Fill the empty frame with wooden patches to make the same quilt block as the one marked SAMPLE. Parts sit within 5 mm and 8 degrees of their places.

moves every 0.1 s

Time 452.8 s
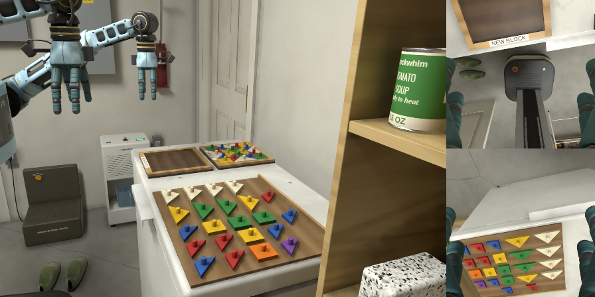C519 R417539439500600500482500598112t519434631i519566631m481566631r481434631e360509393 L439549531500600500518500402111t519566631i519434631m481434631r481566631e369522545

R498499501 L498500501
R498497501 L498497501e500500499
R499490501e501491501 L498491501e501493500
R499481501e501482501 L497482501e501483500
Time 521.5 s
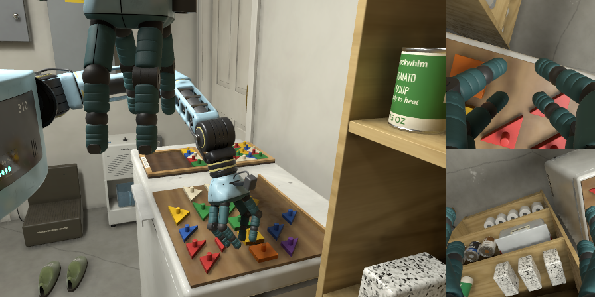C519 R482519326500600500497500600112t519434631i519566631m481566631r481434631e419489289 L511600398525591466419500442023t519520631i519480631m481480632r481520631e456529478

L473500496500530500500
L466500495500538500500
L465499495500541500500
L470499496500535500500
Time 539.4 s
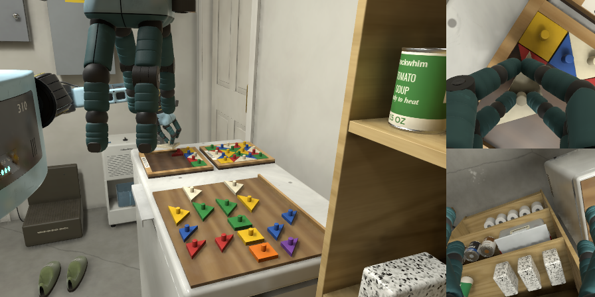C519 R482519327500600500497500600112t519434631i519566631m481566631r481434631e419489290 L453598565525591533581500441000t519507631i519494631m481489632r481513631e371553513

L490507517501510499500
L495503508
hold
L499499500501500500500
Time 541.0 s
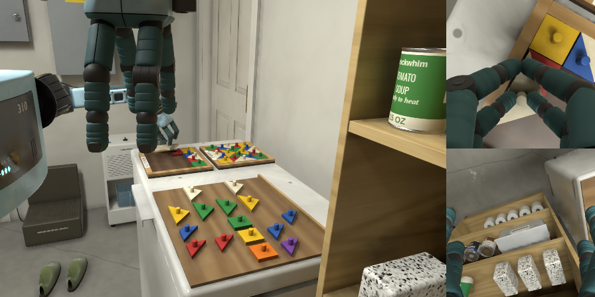C519 R482519327500600500497500600112t519434631i519566631m481566631r481434631e419489290 L451601569528591532575500434000t519507631i519494631m481489632r481513631e370553512

L499514499
L499512499
L499510499
L500508500
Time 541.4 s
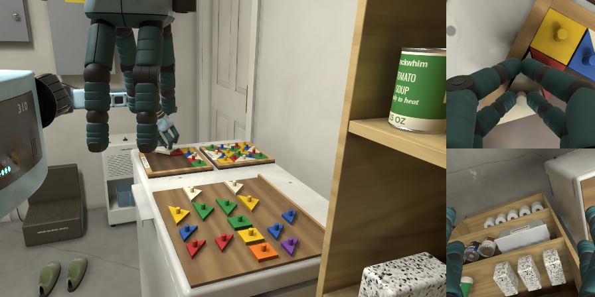C519 R482519327500600500497500600112t519434631i519566631m481566631r481434631e419489290 L451606569528591532575500434000t519507631i519494631m481489632r481513631e370553512

L501505501
L502503502
L502501502
L502501501e505503501
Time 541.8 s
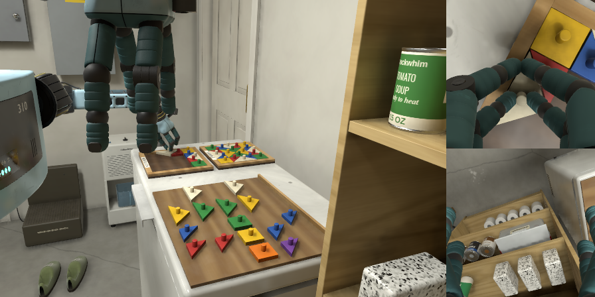C519 R482519327500600500497500600112t519434631i519566631m481566631r481434631e419489290 L452607570528591532575500434000t519507631i519494631m481489632r481513631e371553513

L501501500
L501500500
hold
hold
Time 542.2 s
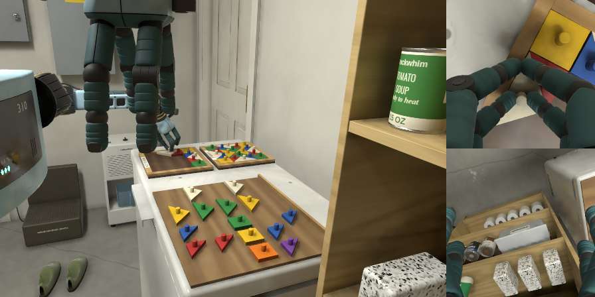C519 R482519327500600500497500600112t519434631i519566631m481566631r481434631e419489290 L452608570528591532575500434000t519507631i519494631m481489632r481513631e372554513

hold
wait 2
Lt500502500i500499499m500503498r500497498
Lt500508500i500492500m500496499r500502499
Lt500512501i500488501m500492500r500506500
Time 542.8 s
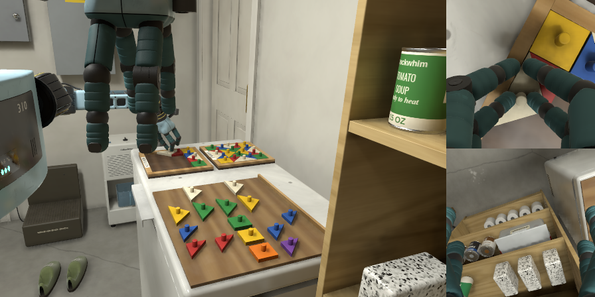C519 R482519327500600500497500600112t519434631i519566631m481566631r481434631e419489290 L453608570528591532575500434005t519511631i519490630m481487631r481514631e372554513

Li500489501m500492500r500506500
Lt500506500
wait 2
Li500499500
hold
L499497499
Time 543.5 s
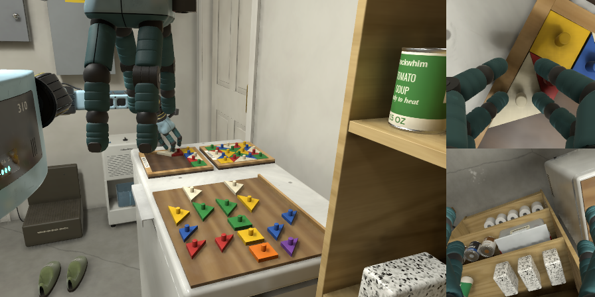C519 R482519327500600500497500600112t519434631i519566631m481566631r481434631e419489290 L453608570528591532575500434023t519520631i519481631m481480631r481520631e372554513

L499492499
L499486498
L501479495
L503473489
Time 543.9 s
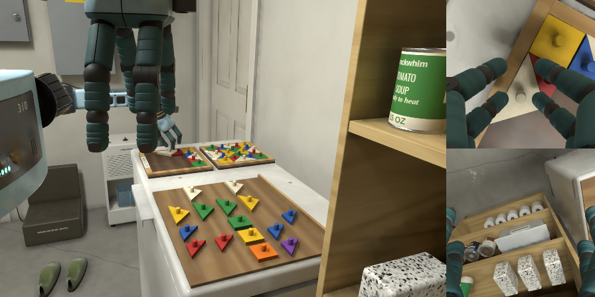C519 R482519327500600500497500600112t519434631i519566631m481566631r481434631e419489290 L453604570528591532575500434023t519520631i519480631m481480631r481520631e371553513

L510471475500499500500e499498500
L517473459500498500500e503500501
L525478441500497500500
L531483428500496500500
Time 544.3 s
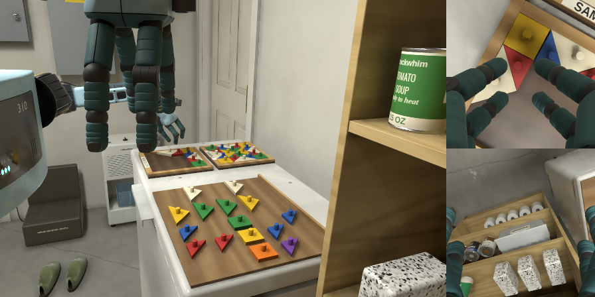C519 R482519327500600500497500600112t519434631i519566631m481566631r481434631e419489290 L458596559528590532576500435023t519520631i519480631m481480631r481520631e372553513

L535489420499496500500e522489508
L536494416499496500500e530488509
L536498414499496500500e540484510
L536499414499496500500
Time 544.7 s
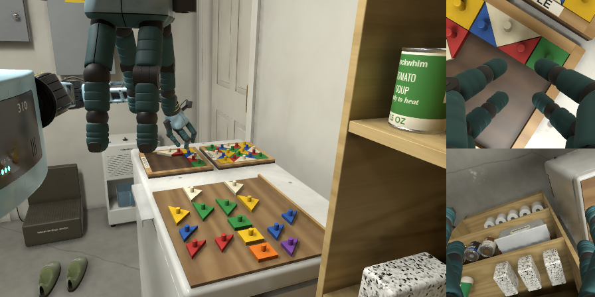C519 R482519327500600500497500600112t519434631i519566631m481566631r481434631e419489290 L471593534526590534579500439023t519520631i519480631m481480631r481520631e380549516

L536500413499496500500
L536500413499496500500
L536500413499496500500
L536500413499496500500e581464484
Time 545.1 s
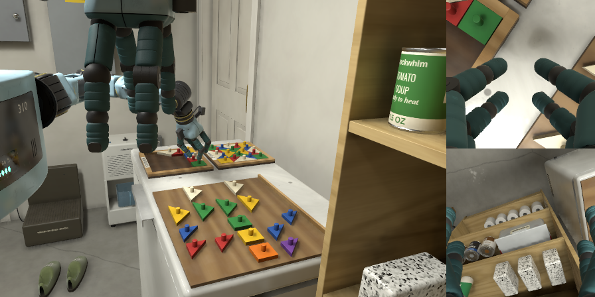C519 R482519327500600500497500600112t519434631i519566631m481566631r481434631e419489290 L482593511525590535581500442023t519520631i519480631m481480631r481520631e400539518

L536500413499496500500
L537499414500496500500
L536500414500496500500
L537501413499496499500
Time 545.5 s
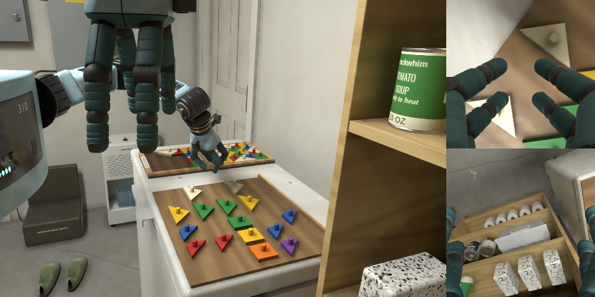C519 R482519326500600500497500600112t519434631i519566631m481566631r481434631e419489290 L497593481522590537584501446023t519520631i519480631m481480631r481520631e427529509

L537504412499496499500e570489437
L536507413499496499500e563496431
L532511421499497500500e552501432
L527513432499497499500
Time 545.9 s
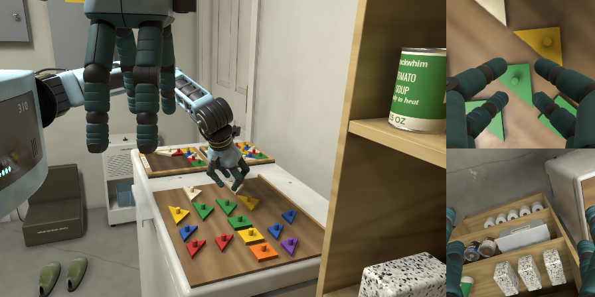C519 R482519326500600500497500600112t519434631i519566631m481566631r481434631e419489289 L510595454520590538587501451023t519520631i519480631m481480631r481520631e449526490

L520513449
L513512465499499499500
L507508480
hold
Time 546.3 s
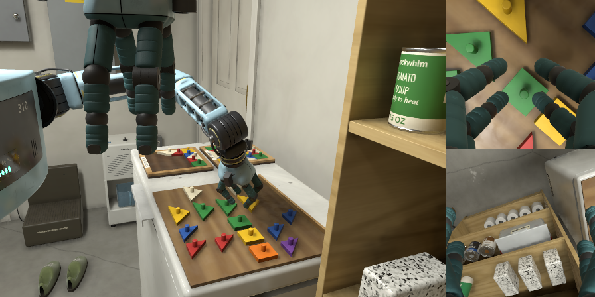C519 R482519326500600500497500600112t519434631i519566631m481566631r481434631e419489289 L516599441520590538588501452023t519520631i519480631m481480631r481520631e457529477

L501502497
hold
hold
hold
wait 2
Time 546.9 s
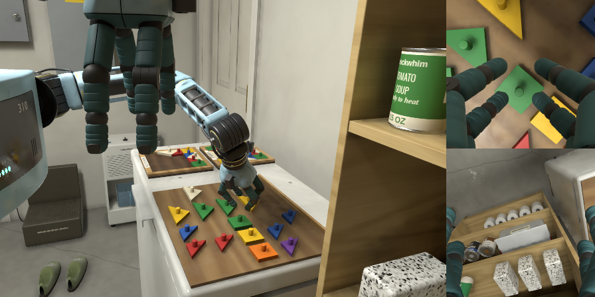C519 R482519326500600500497500600112t519434631i519566631m481566631r481434631e419489289 L516600440520590537588500452023t519520631i519480631m481480631r481520631e457529476

L498500502
L499500503
hold
hold
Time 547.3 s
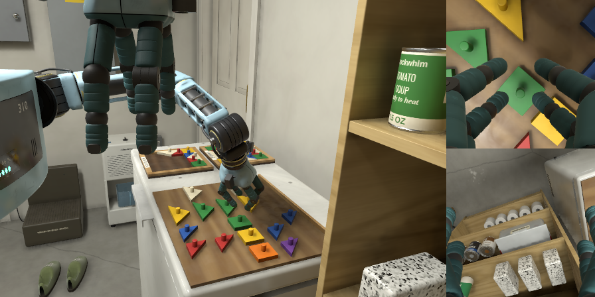C519 R482519326500600500497500600112t519434631i519566631m481566631r481434631e419489289 L516600441520590537588500452023t519520631i519480631m481480631r481520631e457529476

hold
hold
L498508500
L498516500
L498522500
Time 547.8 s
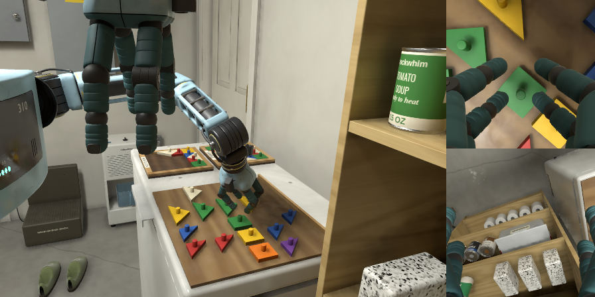C519 R482519326500600500497500600112t519434631i519566631m481566631r481434631e419489289 L516603441520590537588500452023t519520631i519480631m481480631r481520631e457530476

L498522500
L498516500
hold
hold
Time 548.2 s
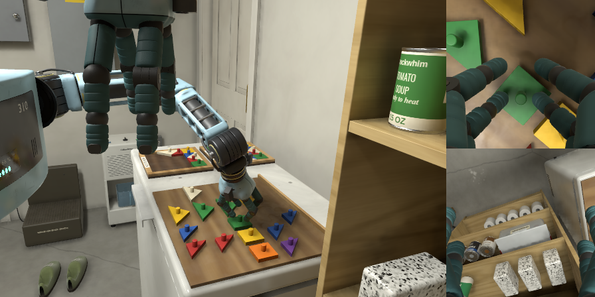C519 R482519326500600500497500600112t519434631i519566631m481566631r481434631e419489289 L516608440520590537588500452023t519520631i519480631m481480631r481520631e458533475

Lt500496500i500505500m500506500r500495500
hold
Lt500496500i500505500m500506500r500495500
Lt500496500i500505500m500506500r500495500
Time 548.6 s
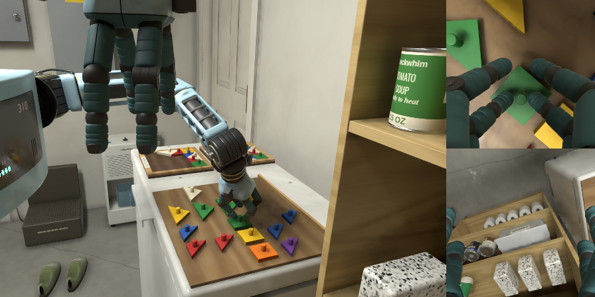C519 R482519326500600500497500600112t519434631i519566631m481566631r481434631e419489289 L516608440520590537588500452014t519515631i519485631m481486631r481515631e458533475

Lt500496500i500505500m500506500r500495500
Lt500496500i500505500m500506500r500495500
Lt500496500i500505500m500501499r500500499
Lt500496500i500505500m500500499r500500499
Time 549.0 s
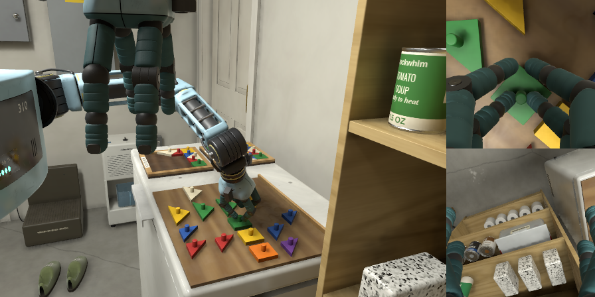C519 R482519326500600500497500600112t519434631i519566631m481566631r481434631e419489289 L516608440520590537588500452005t519511631i519490631m481488632r481513632e458533476

Lt500496500i500505500
Lt500496500i500504500
Lt500496500i500503500
Lt500498499i500505498m500506498r500496499
L499498501i500505497r500495498
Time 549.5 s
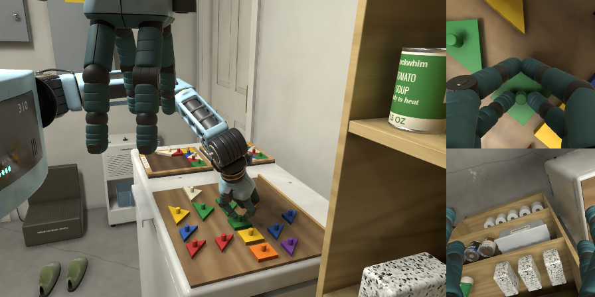C519 R482519326500600500497500600112t519434631i519566631m481566631r481434631e419489289 L516608440520590537588500452000t519507631i519493632m481487631r481514631e458533476

L499493501t500497498i500507497m500507498r500493498
L499486501
L499480500
L499477500t500497499
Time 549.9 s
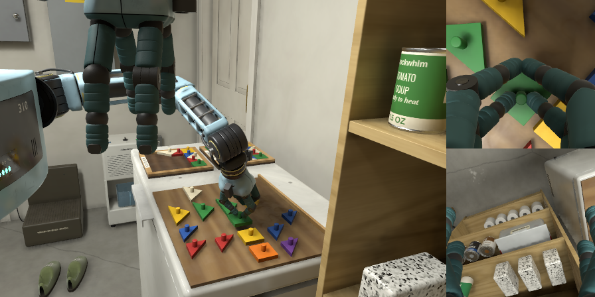C519 R482519326500600500497500600112t519434631i519566631m481566631r481434631e419489289 L516605441520590537588500452000t519507631i519495631m481489631r481513631e458532476

L499482500r500494498
L499489500
Li500505498
Lt500497499
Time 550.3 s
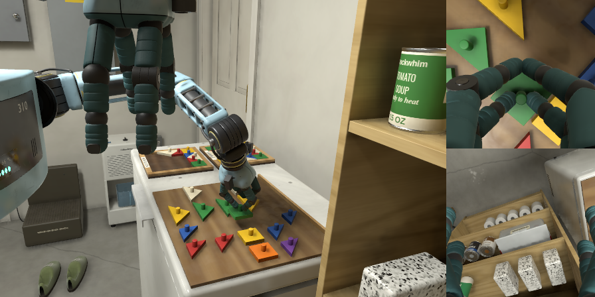C519 R482519326500600500497500600112t519434631i519566631m481566631r481434631e419489289 L516600440521590537588500452000t519508631i519495631m481489631r481513631e457530477

hold
hold
L496492505t500498499
L493485511i500504498
L485483524
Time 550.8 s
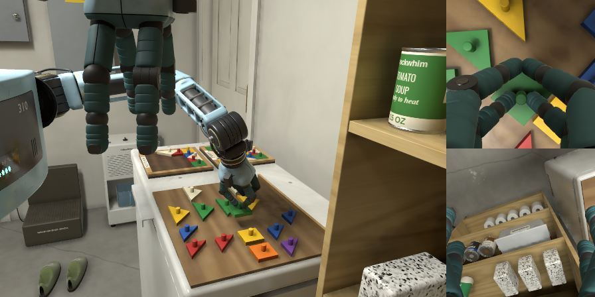C519 R482519326500600500497500600112t519434631i519566631m481566631r481434631e419489289 L516598441521590537588500452000t519508631i519495631m481489631r481513631e456529478

L476485538
L465489555
L457492567e454495562
L452495575e443500565
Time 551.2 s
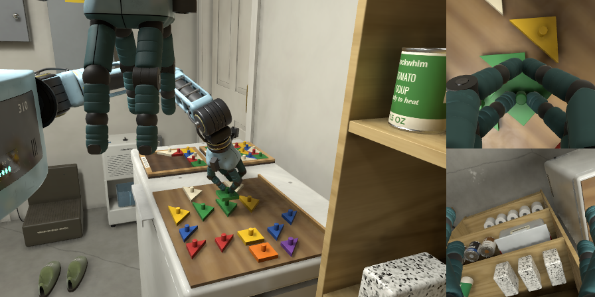C519 R482519326500600500497500600112t519434631i519566631m481566631r481434631e419489289 L506594456521590537588499452000t519508631i519495631m481489631r481513631e446526493

L450498578499499501500e434506562
L449500578
L449501578
L449501578
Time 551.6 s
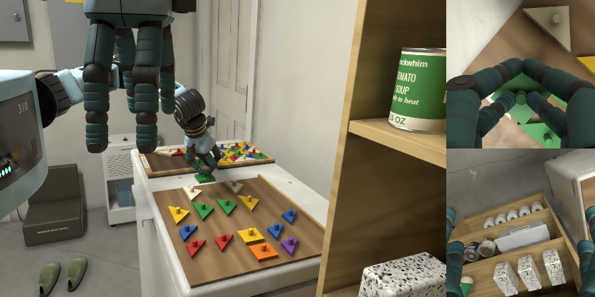C519 R482519326500600500497500600112t519434631i519566631m481566631r481434631e419489289 L490593481521591536588499452000t519508631i519495631m481489631r481513631e422530512

L448501578i500504498
L448500578t500498499
L449500578
L449500579e415542493
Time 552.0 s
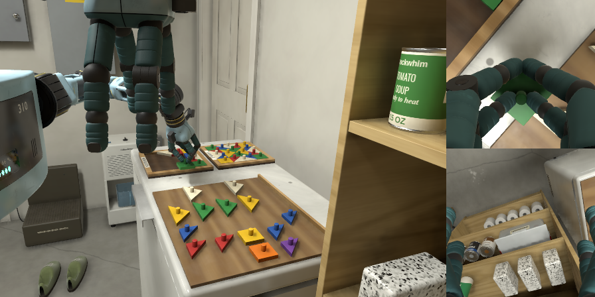C519 R482519327500600500497500600112t519434631i519566631m481566631r481434631e419489290 L473594505521591536588498452000t519508631i519495631m481489631r481513631e392543518

L448501580e422537484
L448501580e431531479
L448501580e442523477
L448504580e452518477
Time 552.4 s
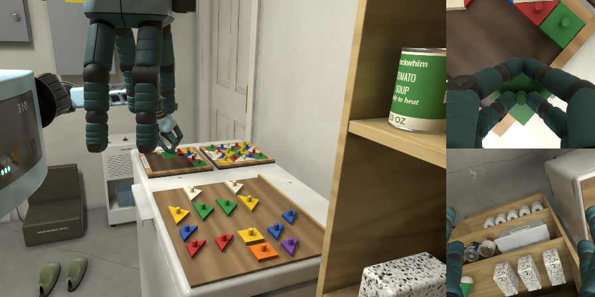C519 R482519327500600500497500600112t519434631i519566631m481566631r481434631e419489290 L456594530521591536588499452000t519508631i519495631m481489631r481513631e369554512

L449507579i500503498e462513479
L453511571e472509483
L459513561e480506487
L469513546
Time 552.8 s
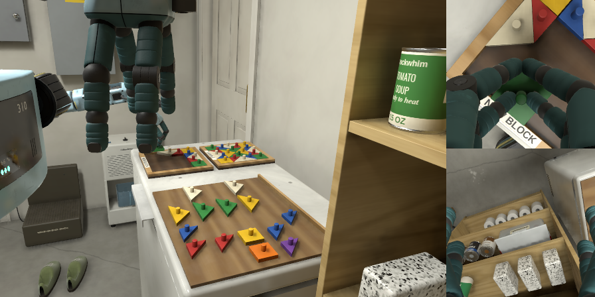C519 R482519327500600500497500600112t519434631i519566631m481566631r481434631e419489290 L441597553520591536588499452000t519508631i519495631m481489631r481513631e359557506

L478512532
L486508518
hold
hold
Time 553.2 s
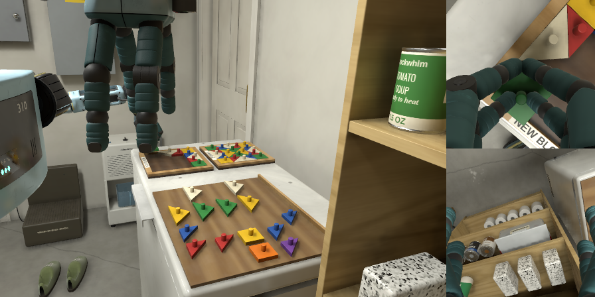C519 R482519327500600500497500600112t519434631i519566631m481566631r481434631e419489290 L435600561520591536588499452000t519508631i519495631m481489631r481513631e357558504

hold
hold
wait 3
L500499498
hold
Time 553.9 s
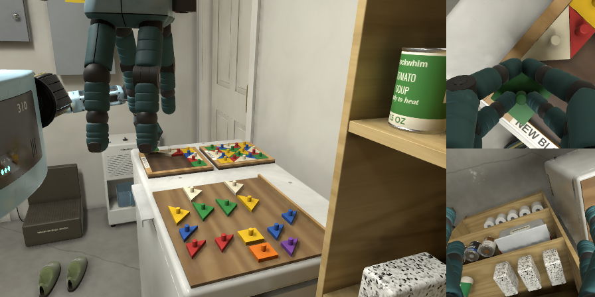C519 R482519327500600500497500600112t519434631i519566631m481566631r481434631e419489290 L435600561520591537588500453000t519508631i519495631m481489631r481513631e357558504

hold
hold
hold
L498503500
L498507500500501500500
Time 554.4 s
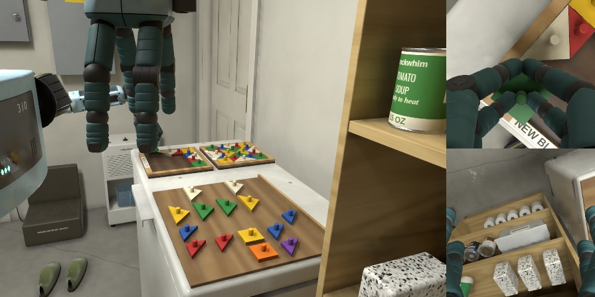C519 R482519327500600500497500600112t519434631i519566631m481566631r481434631e419489290 L435601561520591537588500453000t519508631i519495631m481489631r481513631e357558504

L497511500
L498512500
L499512500e499505498
L499511500
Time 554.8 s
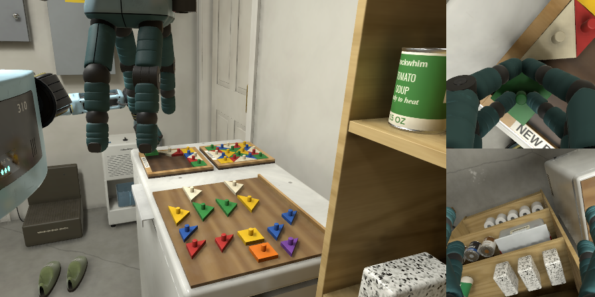C519 R482519327500600500497500600112t519434631i519566631m481566631r481434631e419489290 L435605561520591536588500452000t519508631i519495631m481489631r481513631e357558504

L498508500
L497506501
L496504501
hold
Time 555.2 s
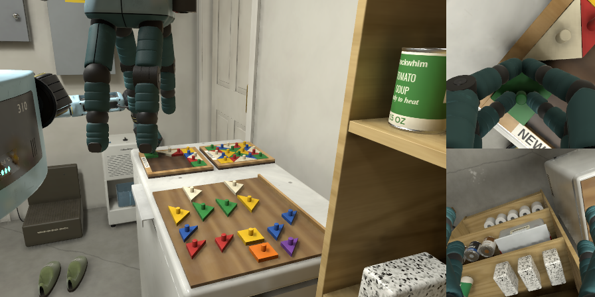C519 R482519327500600500497500600112t519434631i519566631m481566631r481434631e419489290 L434607561520591536588500452000t519508631i519495631m481489631r481513631e357559504

hold
hold
Lt500499499
L498499499501500499500t500502500i500499500m500503499r500497499
Lt500509500i500490500m500496499r500503499
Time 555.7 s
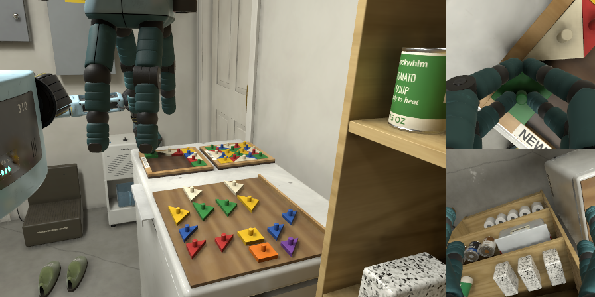C519 R482519327500600500497500600112t519434631i519566631m481566631r481434631e419489290 L434607561520591537588500452000t519509630i519494631m481489631r481514631e356559503

L499498499t500512501i500485501m500492500r500506500
L499493499500500500500m500491500r500506500
L500486499i500492500m500494500
L503479496500501500500t500502500r500502500
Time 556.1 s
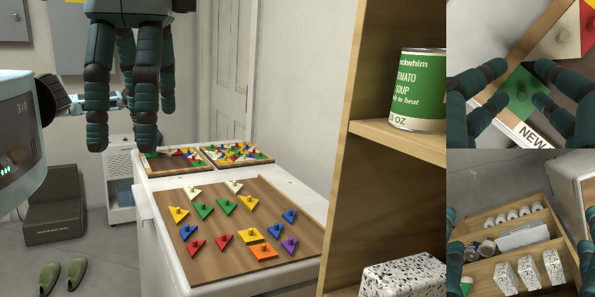C519 R482519327500600500497500600112t519434631i519566631m481566631r481434631e419489290 L434605561521591537588500452023t519520631i519480631m481481631r481519631e356559503

L507474491500502500500e503497503
L518473480500504500500e508497506
L530474467500506500500t500499500i500501500e515496510
L545479453500509500500e522492515
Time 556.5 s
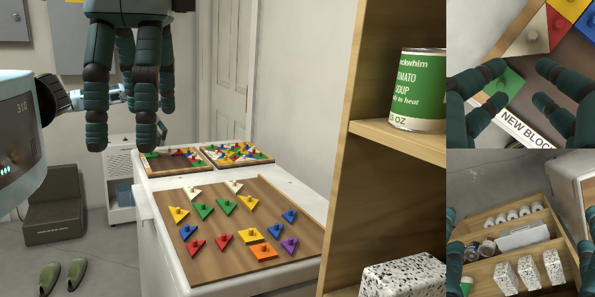C519 R482519327500600500497500600112t519434631i519566631m481566631r481434631e419489290 L441597555522591536585500448024t519520631i519480631m481480631r481520631e358557505

L555484442500512500500e529491518
L561490434500513500500e538487521
L563494431500514500500e546483522
L564497430500514500500e554480521
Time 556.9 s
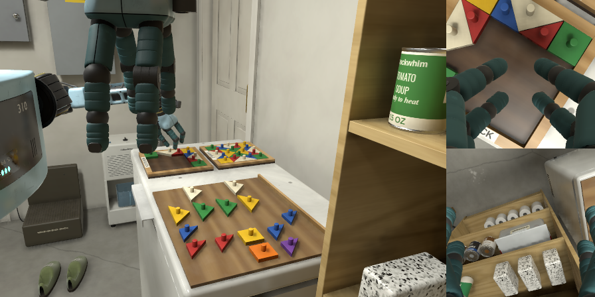C519 R482519327500600500497500600112t519434631i519566631m481566631r481434631e419489290 L462594535527590533577501436022t519519631i519481631m481480631r481520631e369553512

L564499430499514500500
L564499430499514499500
L564499430499515499500
L565499430499515499500
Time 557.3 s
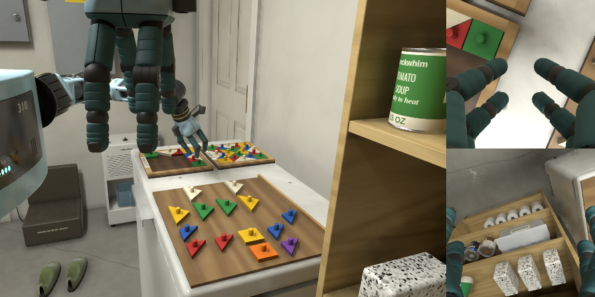C519 R482519327500600500497500600112t519434631i519566631m481566631r481434631e419489290 L484593514532591529566501425022t519519631i519481631m481480631r481520631e389544518

L565499430500515499500
L565500429500514499500
L565500429499514499500
L565499428499514499500e578473463
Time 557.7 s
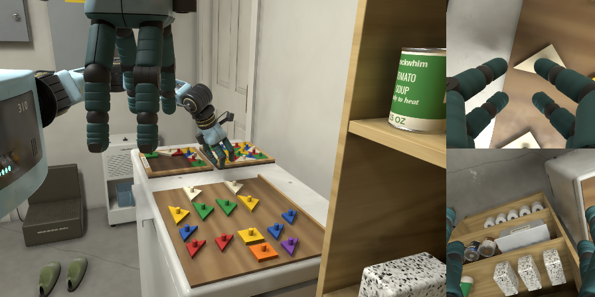C519 R482519327500600500497500600112t519434631i519566631m481566631r481434631e419489289 L506594493535591524554501416022t519519631i519481631m481480631r481520631e416533515

L565499428499515499500
L565499429499515499500
L565499429499515499500
L565502429499514499500
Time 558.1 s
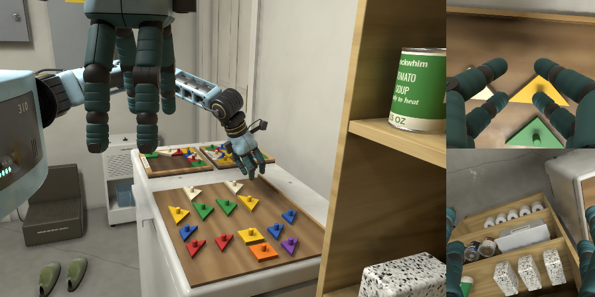C519 R482519326500600500497500600112t519434631i519566631m481566631r481434631e419489290 L525594474537591518542501409022t519519631i519481631m481480631r481520631e439527501

L564506430499514499500
L558510436499513498500
L549513445499511498500
L536513459500509498500
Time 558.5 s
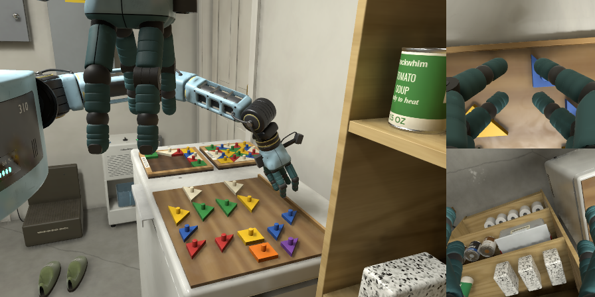C519 R482519326500600500497500600112t519434631i519566631m481566631r481434631e419489290 L545597454539591512529501404022t519519631i519481631m481480631r481520631e456531480

L524511472500506498500
L514507485
hold
L502501499
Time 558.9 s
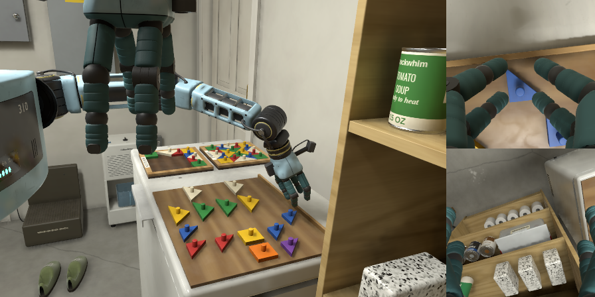C519 R482519326500600500497500600112t519434631i519566631m481566631r481434631e419489289 L552600446541591510524500403022t519519631i519481631m481480631r481520631e460535471

hold
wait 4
L499500502
hold
hold
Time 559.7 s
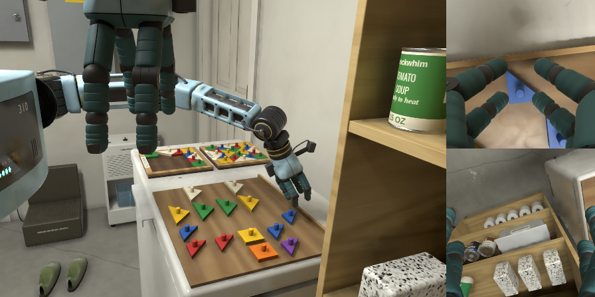C519 R482519326500600500497500600112t519434631i519566631m481566631r481434631e419489289 L552600447541591510524500403022t519519631i519481631m481480631r481520631e460536471

L498499501
hold
hold
hold
L498508500
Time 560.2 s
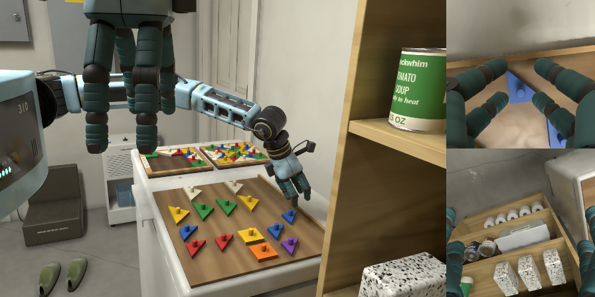C519 R482519326500600500497500600112t519434631i519566631m481566631r481434631e419489289 L552600447541591510524500403022t519519631i519481631m481480631r481520631e460535471

L498516500
L498522501
L498521501
L498515501
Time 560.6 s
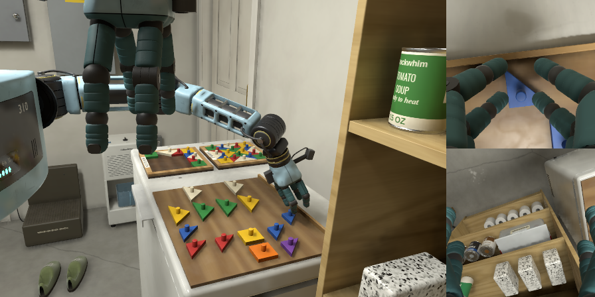C519 R482519326500600500497500600112t519434631i519566631m481566631r481434631e419489289 L552606447541591510524500403022t519519631i519481631m481480631r481520631e460538470

hold
hold
Lt500495500i500505500m500505500r500495500
L499500500
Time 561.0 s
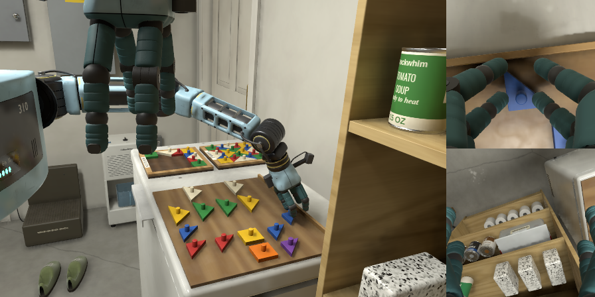C519 R482519326500600500497500600112t519434631i519566631m481566631r481434631e419489289 L552608447541591510524500403022t519519631i519481631m481480631r481520631e460539470

Lt500495500
Lt500495500i500505500m500505500r500495500
Lt500495500i500505500m500505500r500495500
Lt500495500i500505500r500495500
